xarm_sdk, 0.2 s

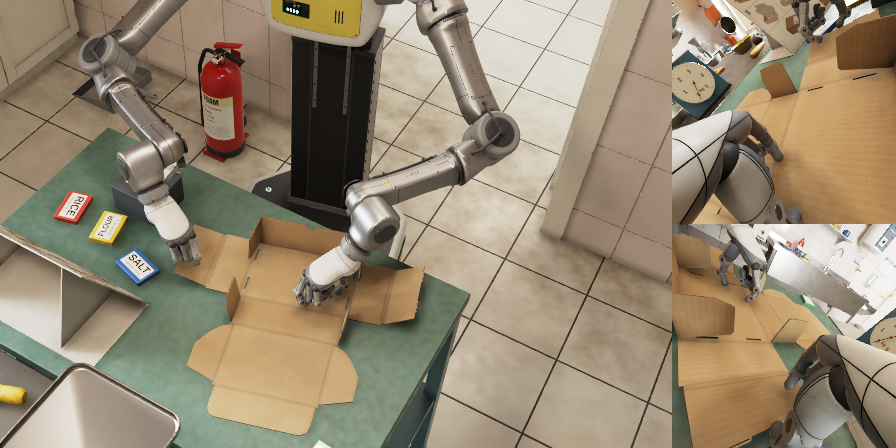R 683 -110 851, 0 14 -99, 66 74 10, 25, tips 15 21 123, 17 77 123, 6 47 80, -11 43 72. L 688 193 832, 1 0 -100, -69 72 -1, 39, tips 13 -12 127, 16 -87 129, 6 -47 80, -11 -43 71. Base. Camera 1778 466 2362, -64 -15 -75, -28 96 5
right.set_servo_cartesian([683.4, -109.9, 851.1, 174.3, -5.4, 138.9])
right.set_gripper_position(202)
right.move_thumb(14.8, 21.2, 122.6)
right.move_index(17.1, 77.2, 123.2)
right.move_middle(6.5, 46.9, 80.2)
right.move_ring(-10.8, 43.3, 71.9)
left.set_servo_cartesian([687.6, 193.5, 832.5, -179.5, 0.6, -136.4])
left.set_gripper_position(318)
left.move_thumb(12.9, -12.2, 127.2)
left.move_index(16.3, -87.3, 129.1)
left.move_middle(6.5, -47.2, 80.0)
left.move_ring(-10.6, -43.4, 71.4)
base.move(0.0, 0.0, 0.0)

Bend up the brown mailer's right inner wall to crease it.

right.set_servo_cartesian([684.1, -96.0, 868.2, 174.4, -5.7, 138.8])
right.set_gripper_position(81)
right.move_thumb(15.8, 26.2, 121.6)
right.move_index(17.0, 77.4, 122.9)
right.move_middle(6.4, 47.7, 80.4)
right.move_ring(-10.8, 43.5, 71.6)
left.set_servo_cartesian([685.9, 193.3, 812.4, -179.8, 0.1, -136.4])
left.set_gripper_position(195)
left.move_thumb(14.9, -22.1, 128.1)
left.move_index(15.3, -93.4, 131.1)
left.move_middle(6.9, -47.2, 80.1)
left.move_ring(-10.4, -43.4, 71.7)
base.move(-0.1, 0.1, 0.0)
